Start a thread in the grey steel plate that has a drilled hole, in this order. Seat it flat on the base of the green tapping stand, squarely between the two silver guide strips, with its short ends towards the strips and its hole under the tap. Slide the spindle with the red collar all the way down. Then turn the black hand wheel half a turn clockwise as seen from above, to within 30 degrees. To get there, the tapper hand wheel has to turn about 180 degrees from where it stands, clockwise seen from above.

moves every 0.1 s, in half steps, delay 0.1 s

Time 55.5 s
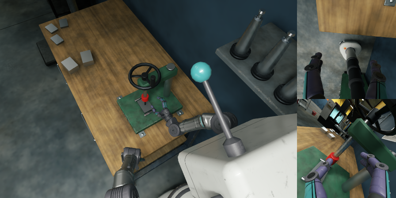C561 R508726371445503584552423537050t500469596i508530597m492530597e572687327 L481746300500600500586500551083t500550596i508451597m492451597e478667258

R532416533536494450500
R532412542536494450500
R526422541533496458500
R512438538527498466500
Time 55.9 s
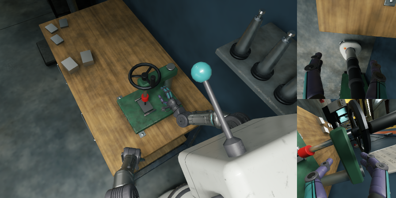C561 R514708377442501581518403514050t500469596i508530597m492530597e577675319 L481746300500600500586500551083t500550596i508451597m492451597e478667258

R494458534518498477500
R479480528
R474494521502500496500
R479498515
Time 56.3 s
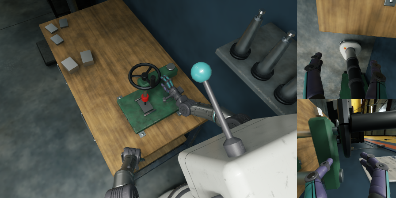C561 R513699385441500581500400500050t500469596i508530597m492530597e573673317 L481746300500600500586500551083t500550596i508451597m492451597e478667258

R488498508
R495500502
hold
hold
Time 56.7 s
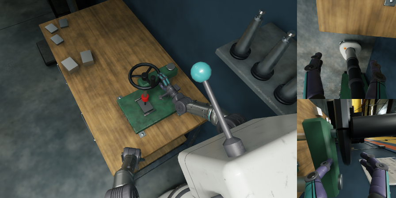C561 R511699387441500581499400500050t500469596i508530597m492530597e572674317 L481746300500600500586500551083t500550596i508451597m492451597e478667258

hold
Rt500503500i500496500m500497500
Rt500504500i500495500m500495500
Rt500504500i500495500
Rt500503500i500495500m500495500
Rt500505500i500495500m500495500
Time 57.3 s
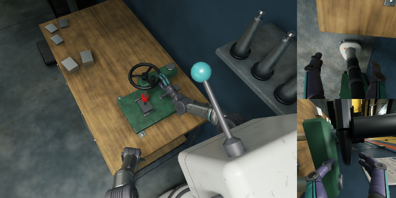C561 R511699387441500581500400500043t500472596i508526597m492527597e572674317 L481746300500600500586500551083t500550596i508451597m492451597e478667258

Ri500495500m500495500
Rt500505500i500495500m500495500
Rt500505500i500495500m500495500
Rt500505500i500495500m500494500
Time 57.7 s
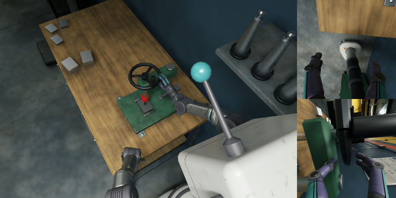C561 R511699387441500581500400500033t500477596i508521597m492522597e572674317 L481746300500600500586500551083t500550596i508451597m492451597e478667258

Rt500505500i500495500m500494500
Rt500505500i500495500m500494500
Rt500505500i500495500m500494500
Rt500505500i500495500m500494500
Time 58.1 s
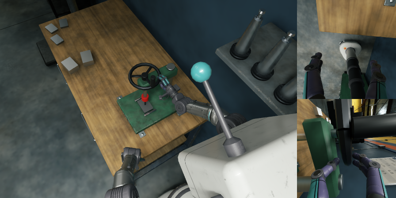C561 R511699387441500581500400500021t500483596i508515597m492515597e572674317 L481746300500600500586500551083t500550596i508451597m492451597e478667258

Rt500505500i500495500m500499500
Rt500505500i500501500
Rt500502500i500498500m500497499
Rt500515492i500486494m500484493
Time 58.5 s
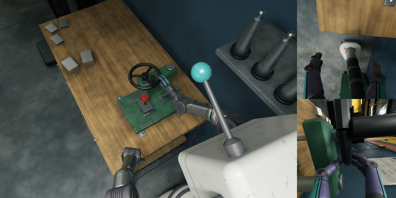C561 R511699387441500581500400500012t500489596i508513597m492513597e572674317 L481746300500600500586500551083t500550596i508451597m492451597e478667258

Rt500527480i500473486m500473485
Rt500532468i500468477m500467477
Rt500531470i500469479m500468478
R500500496i500469478
R498498488500502500500
R492498477500506500500
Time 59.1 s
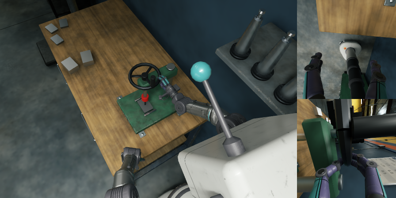C561 R511699387441500581500400500009t500491595i508512597m492512597e571674317 L481746300500600500586500551083t500550596i508451597m492451597e478667258

R485498463500508500500
R477498456500508500500
R469498456500508500500
R461498460500508500500
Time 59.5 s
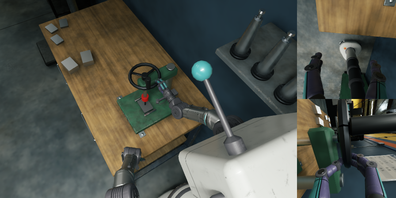C561 R508699381446500584501400500009t500491595i508512597m492512596e567671313 L482746300500600500586500551083t500550596i508451597m492451597e478667258

R455498463500510500500
R450498470501510498500
R447498477501508498500e452508480
R445498486500508500500
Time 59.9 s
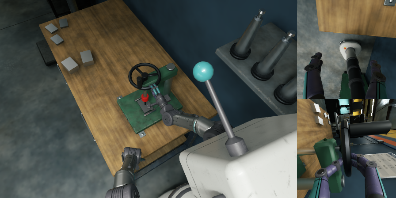C561 R499699375454500589500400500009t500491595i508511597m492511596e554670306 L482746300500600500586500551083t500550596i508451597m492451597e478667258

R447498493500508500500
R453498498500506500500
R463500500500504500500m500469480
R476500501
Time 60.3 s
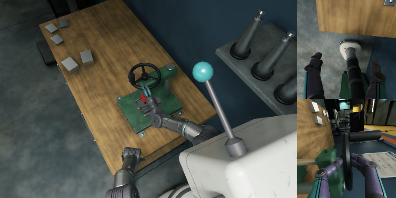C561 R492699374459500591501400500009t500490594i508511597m492511596e548673304 L482746300500600500586500551083t500550596i508451597m492451597e478667258

hold
R490498498
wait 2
R498500499500500500500
hold
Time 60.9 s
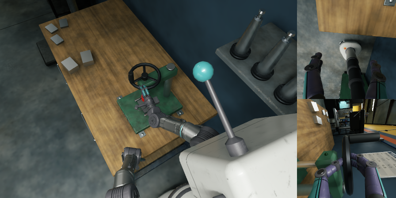C561 R490699374460500592501400500009t500490594i508511597m492511596e546674303 L482746300500600500586500551083t500550596i508451597m492451597e478667258

hold
hold
R500500500500500500500
hold
hold
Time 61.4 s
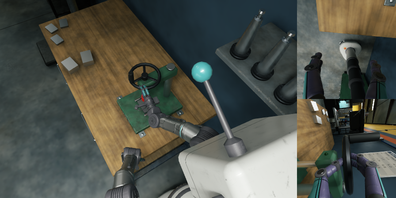C561 R491699374460500592501400500009t500491594i508511597m492511596e546674303 L481746300500600500586500551083t500550596i508451597m492451597e478667258

hold
Rt500525482i500476486m500477488
Rt500508496i500492497m500492498
Rt500499500i500501500m500500501
Rm500501500
hold
Rt500499500i500500499m500500499
Rt500497500i500502500m500502500
Rt500491501i500508500m500507500
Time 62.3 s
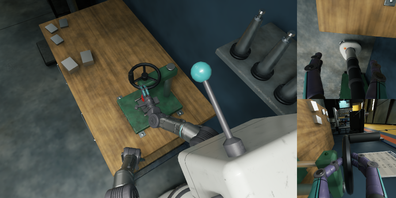C561 R491699375460500592501400500014t500488595i508514597m492514597e546674303 L481746300500600500586500551083t500550596i508451597m492451597e478667258

Rt500491501i500508500m500508500
Ri500506500m500506500
Ri500502500
hold
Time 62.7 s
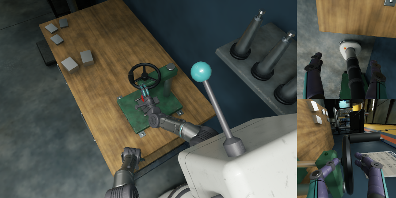C561 R491699375460500592501400500030t500480596i508521597m492521597e546674303 L481746300500600500586500551083t500550596i508451597m492451597e478667258

R501498498
R506498496500496500500
R518498494501492498500
R542498498501488498500
R560500506500486500500
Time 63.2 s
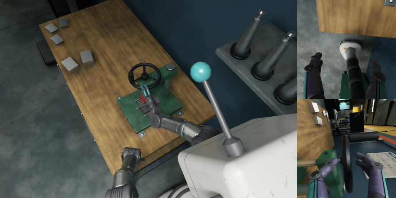C561 R492699374458500591500400500032t500479596i508521597m492521597e548672304 L481746300500600500586500551083t500550596i508451597m492451597e478667258

R566500519499486502500
R563500531500484500500
R553500544500484500500
R542500550500486500500
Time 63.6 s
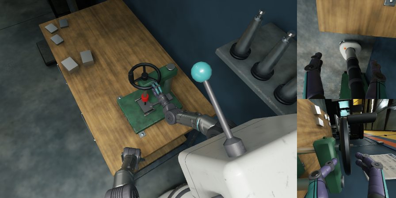C561 R505699378448500586500400500032t500479596i508521597m492521597e562669310 L481746300500600500586500551083t500550596i508451597m492451597e478667258

R525500543500490500500
R514498530500494500500
R505498513500496500500
hold
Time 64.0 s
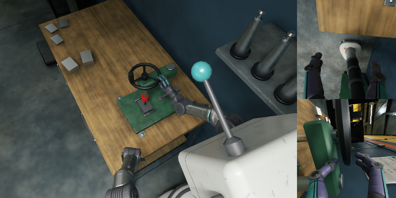C561 R511699386442500581500400500032t500479596i508521597m492521597e571673317 L481746300500600500586500551083t500550596i508451597m492451597e478667258

hold
R500500500i500499500
Rt500503500i500496500m500496500
Rt500505500i500495500m500495500
Ri500495500
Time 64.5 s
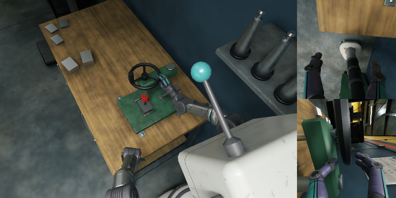C561 R511699387441500581500400500030t500479596i508520597m492521597e571674317 L481746300500600500586500551083t500550596i508451597m492451597e478667258

Rt500504500i500495500m500495500
Rt500504500i500495500m500495500
Rt500504500i500495500m500495500
Rt500504500i500495500m500495500
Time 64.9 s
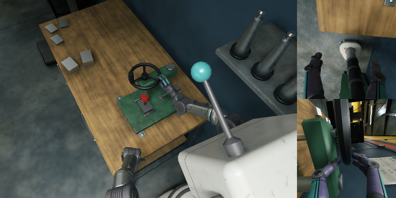C561 R511699387441500581500400500019t500484596i508514597m492515597e571674317 L481746300500600500586500551083t500550596i508451597m492451597e478667258

Rt500504500i500499500m500495500
Rt500504500m500499500
Rt500508496i500491496m500492497
Rt500523486i500478489m500480490
Rt500531473i500469480m500470481
R500500496t500532470i500469479m500469479
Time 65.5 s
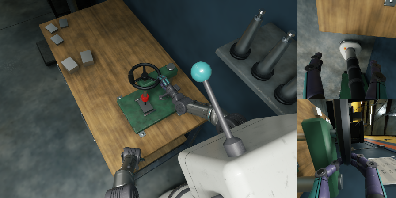C561 R511699387441500581500400500010t500490595i508511597m492511597e571674317 L481746300500600500586500551083t500550596i508451597m492451597e478667258

R498500490501502498500i500469479
R491500479501506498500
R484500465498506499500t500531471
R478500460498506499500i500469478
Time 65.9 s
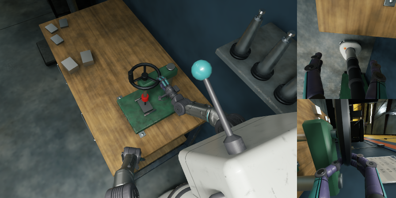C561 R510699384444500583500400500009t500490595i508511597m492511596e569671315 L482746300500600500586500551083t500550596i508451597m492451597e478667258

R471500460500508500500
R464500461501510498500
R459500463501508498500
R454500470501508498500
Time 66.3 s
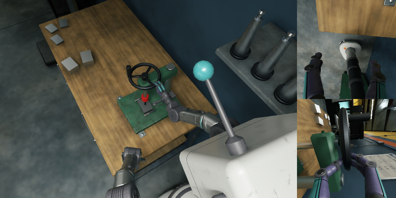C561 R505699377450500587500400500009t500490595i508511597m492511596e560669308 L482746300500600500586500551083t500550596i508451597m492451597e478667258

R451500477498508499500
R451500483498508499500
R448500489500508500500
R448500495500506500500
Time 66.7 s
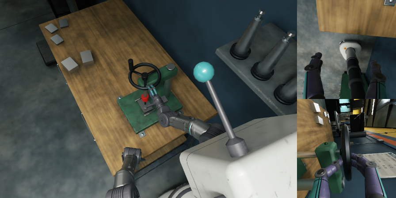C561 R498699374456500590500400500009t500490594i508511597m492511596e553670304 L482746300500600500586500551083t500550596i508451597m492451597e478667258

R450500501500506500500e466524499
R460500503500504500500e477524508
R469502502500502500500e487518510
R478502501e492512508
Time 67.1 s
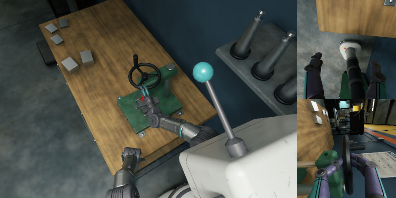C561 R490699375460500592501400500009t500490594i508511597m492511596e546674304 L482746300500600500586500551083t500550596i508451597m492451597e478667258

R485500500499500497500e496506505
R490500498e497504501
hold
R498500499500500500500
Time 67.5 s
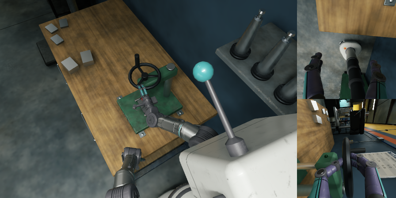C561 R489699375461500592500400500009t500491594i508511597m492511596e545676304 L482746300500600500586500551083t500550596i508451597m492451597e478667258

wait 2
R496500498
hold
R500500500500500500500
hold
